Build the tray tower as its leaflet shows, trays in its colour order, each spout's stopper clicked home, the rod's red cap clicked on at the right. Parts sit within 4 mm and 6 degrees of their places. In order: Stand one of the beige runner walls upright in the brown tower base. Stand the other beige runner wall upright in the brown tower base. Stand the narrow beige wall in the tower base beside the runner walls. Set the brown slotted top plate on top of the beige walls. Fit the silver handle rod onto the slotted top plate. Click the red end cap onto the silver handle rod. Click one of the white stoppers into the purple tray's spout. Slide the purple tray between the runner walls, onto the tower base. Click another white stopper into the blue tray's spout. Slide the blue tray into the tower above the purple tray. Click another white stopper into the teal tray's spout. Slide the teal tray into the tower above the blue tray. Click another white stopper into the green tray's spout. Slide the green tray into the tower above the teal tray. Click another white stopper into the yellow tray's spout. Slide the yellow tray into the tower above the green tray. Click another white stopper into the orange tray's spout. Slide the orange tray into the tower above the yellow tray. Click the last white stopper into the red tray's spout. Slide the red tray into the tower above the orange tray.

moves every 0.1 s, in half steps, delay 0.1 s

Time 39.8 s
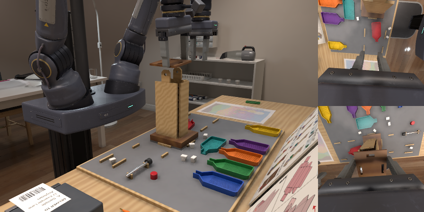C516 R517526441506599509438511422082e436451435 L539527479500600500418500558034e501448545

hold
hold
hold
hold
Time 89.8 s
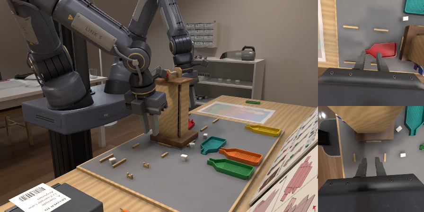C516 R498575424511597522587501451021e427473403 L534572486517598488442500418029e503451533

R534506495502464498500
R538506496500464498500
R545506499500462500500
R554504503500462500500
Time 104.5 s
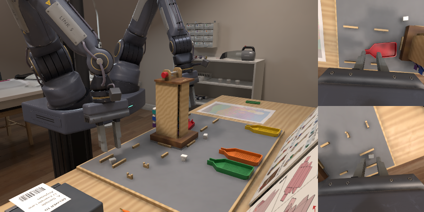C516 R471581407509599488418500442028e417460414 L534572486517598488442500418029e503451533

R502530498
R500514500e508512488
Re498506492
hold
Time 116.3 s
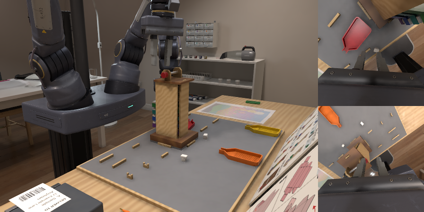C516 R505527431494600497406493466028e432458421 L512578483502600498401501487029e509455530

R526532423495538507500e544536474 L486502501502514502500
R525550437497540503500
R523570452498540500500
R522588471499538496500
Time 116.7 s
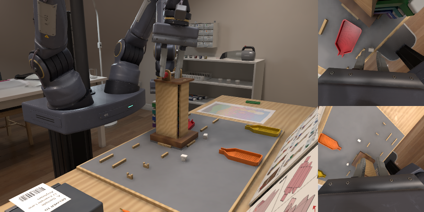C516 R511534414487599498401487493028e441464416 L509578482500600500400500500029e510456528

R522600489498536490500
R520610498497536488500
R519614502497536488500e524538478
R521612504499536488500
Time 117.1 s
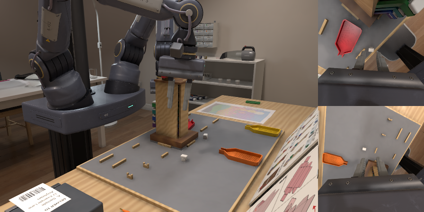C516 R516555410491600500403492521028e447471413 L509578482500600500400500499029e510456528

R521612504499536488500
R515588503498528490500
R507542503499514494500
R500506502
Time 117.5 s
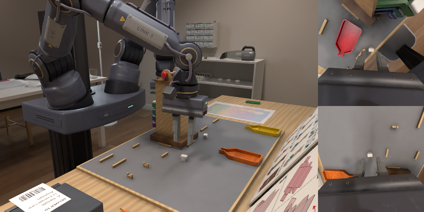C516 R520577410499600500410499544028e453479410 L509578482500600500400500499029e510456528

hold
hold
hold
R500520500 L498522500
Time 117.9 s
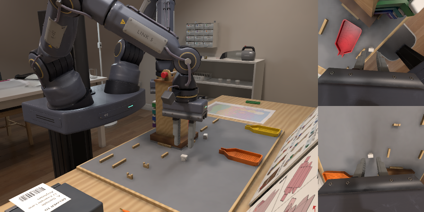C516 R520578410500600500411500546028e453479410 L509578482500600500400500499029e510456528

R500540500 L498542500
R500544500 L498544500
R500528500e509520492 L498528500498502500500
R498514502e505514493 L498514500
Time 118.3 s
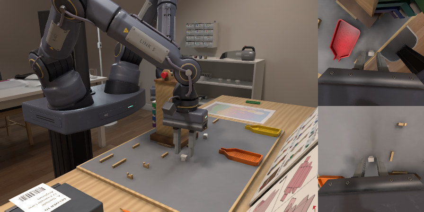C516 R521586410500600500411500546028e456482409 L509586482500600500400500499029e511459522

R498504502 L498504502500500500500
hold
R500498502498498500471 L498498502500500500471
hold
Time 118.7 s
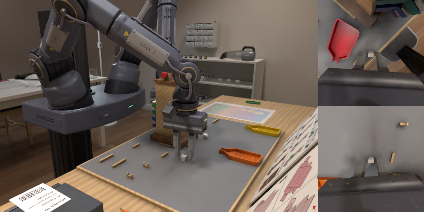C516 R521587410500600500411500546028e456484408 L509587482500600500400500500029e512460521

R498498502500500500500
hold
hold
hold
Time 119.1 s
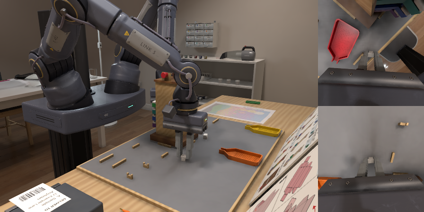C516 R521587410500600500411500545016e456484408 L509587482500600500400500500016e512460521

hold
hold
L498478500
L506458499500498500500
L544458495500484500500
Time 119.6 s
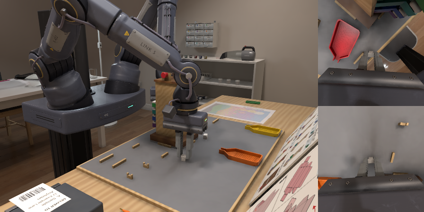C516 R521587410500600500411500545015e456484408 L509584482500600500400500500016e512459522

L587472487500468500500
L611480484500460500500
L613480484500458500500
L611482484500460498500
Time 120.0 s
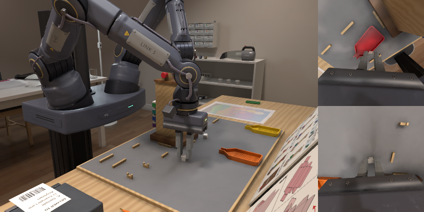C516 R521587410500600500411500545015e456484408 L527578479499600500403499477016e515459529

L609486485500460498500
L611492484500460500500
L607498483500462500500
L611504484500460498500
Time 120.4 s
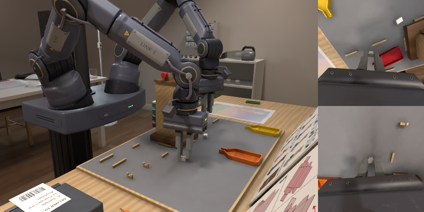C516 R521587410500600500411500545015e456484408 L550576476499600500413499450016e521464529

L609510485500460498500
L609512483500460498500
L605516484500460498500
L585522488500468498500
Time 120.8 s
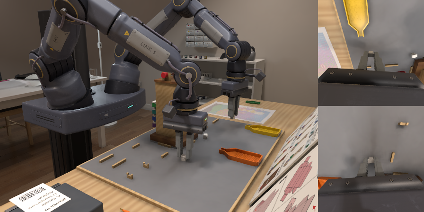C516 R521587410500600500411500545015e456484408 L574578472499600500431500427016e529475523

R498498500 L561528491500478498500
L530518496
L508506500500496500500
hold
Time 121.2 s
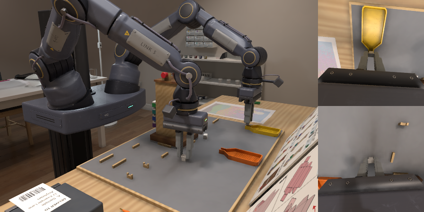C516 R521587410500600500411500545015e456484408 L585583471500600500442500419016e535486518

L498498500
hold
L498502500
L498508500
L498518502
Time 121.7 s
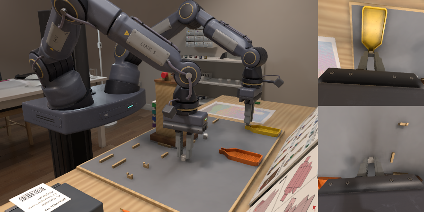C516 R521587410500600500411500545015e456484408 L585583471499600500442500418016e535486518

L498524502
L498528502
L498532500
L498534502
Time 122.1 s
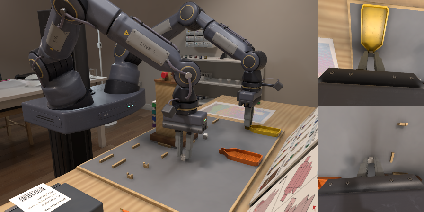C516 R520587410500600500411500545015e456484408 L585586471500600500442500418016e536488518

L498532502
L497514503
L497494503e502498508
L497476503
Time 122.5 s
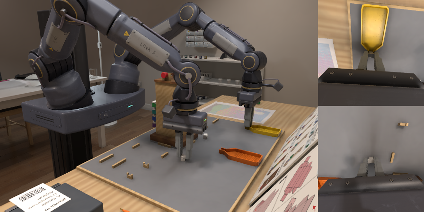C516 R521587410499600500411499545015e456484408 L585587471500600500442500418016e536489517

L497462503
L496468501
hold
hold
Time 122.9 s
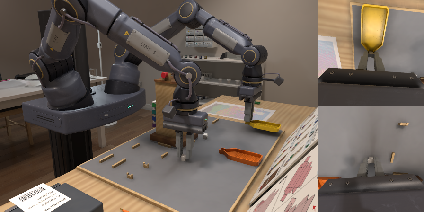C516 R521587410500600500411500545015e456484408 L585581471499600500442500418016e535486519

hold
hold
L457482509
L418468518
L396458522
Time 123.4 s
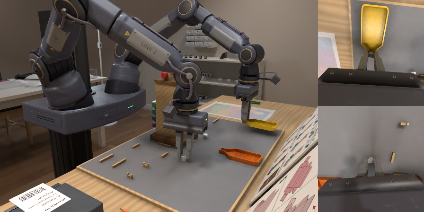C516 R521587410499600500411500545015e456484408 L579579472500600500442500418016e534483520

L398462522
L398462522
L398462522
L398462522
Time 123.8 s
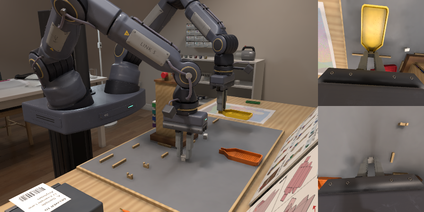C516 R521587410500600500411500545015e456484408 L558571476500600500442500418016e523467526

L400462519
L400462519
L398462522
L400464521
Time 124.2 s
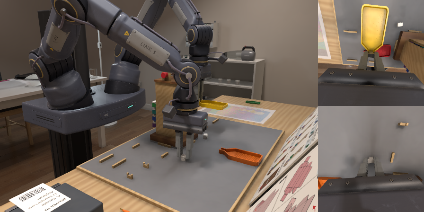C516 R521587410500600500411500545015e456484408 L537564480500600500442500418016e511455533

L398462520500502500500
L400462519
L400462519
L400464521500500502500
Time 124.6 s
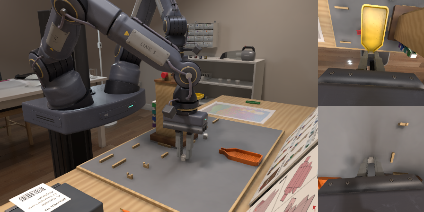C516 R521587410500600500411500545015e456484408 L515556484500600500442500419016e500448542

L399464517
L397468508
L398476493
L410496464
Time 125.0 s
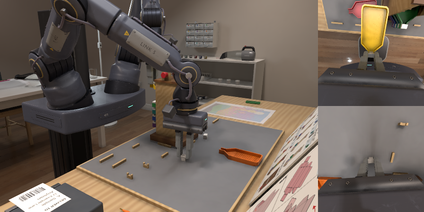C516 R521587410500600500411500545015e456484408 L494549486500600500442500419016e492444550

L429514437
L456526430
L478528437
L494518464
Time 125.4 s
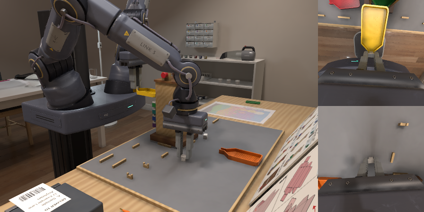C516 R521587410500600500411500545015e456484408 L482552474500600501442500419016e489445537

hold
hold
hold
hold
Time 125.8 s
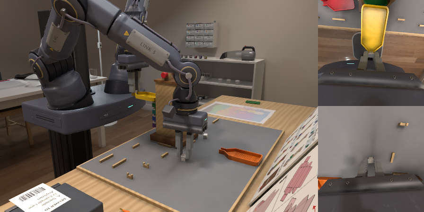C516 R521587410500600500411500545015e456484408 L481554471499600500442500419016e489446532

hold
hold
L500498502
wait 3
L507500494
L517500484
L529500475
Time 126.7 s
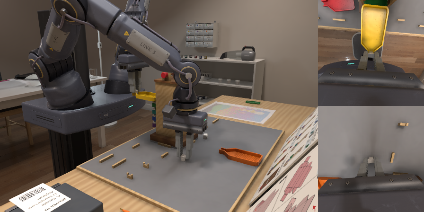C516 R521587410500600500411500545015e456484408 L482554470499600500442500419016e490446531

L537498472
L543498470
L544498468500500500500
L546500468
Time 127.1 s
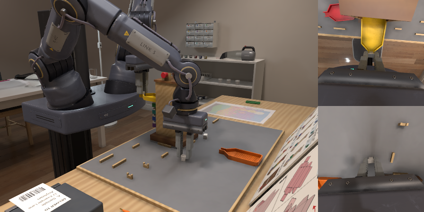C516 R521587410500600500411500545015e456484408 L490554464499600500442500419016e493448527

L543500472
L530500479
L520500488
L509500494
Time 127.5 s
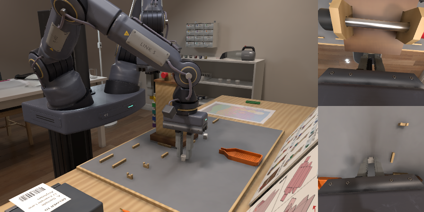C516 R521587410500600500411500545015e456484408 L499554458499600500442500419016e496451523

hold
hold
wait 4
L497500503
hold
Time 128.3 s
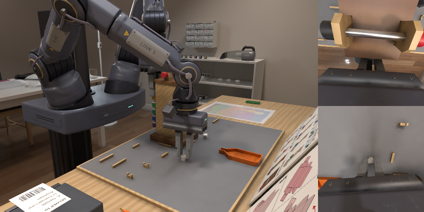C516 R521587410500600500411500545015e456484408 L500554457499600500442500419016e497452522

hold
hold
R500476502 L498498502500500500510
R502458502500498500500
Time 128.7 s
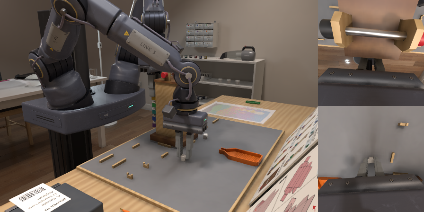C516 R521587410500600500411500545015e456484408 L500554457499600500442500419016e496451522

R515466503500484498500
R528486504500472500500
R536498505500464500500 L500500502
R536498507500462500500
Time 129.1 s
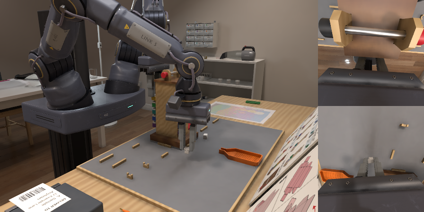C516 R524581410500600500407500536015e456483409 L499554457500600500442500419026e496451522

R536496507500462500500
R536496505500464500500
R534498505500464500500e523530501
R532498507498464498500e520530500
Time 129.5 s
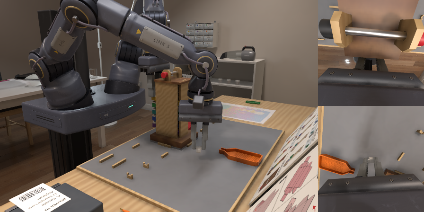C516 R532581411500600500400500509015e461488410 L500554457499600500442500419026e496451522

R530498508500464498500e521526504
R529496510500464500500e522522508 L498494502
R527496511500464500500 L493478506
R525496513500464500500 L493464514500500500503
